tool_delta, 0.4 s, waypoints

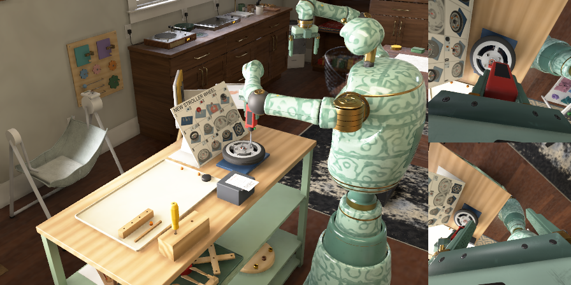R 396 600 1978, 0 100 0, 98 0 20, 110. L 143 816 1765, -1 100 0, 86 1 -51, 42. Base. Camera 1050, -1 47 88, 100 3 0

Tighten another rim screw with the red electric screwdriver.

R500500500 L501492483500500503490 B500500500
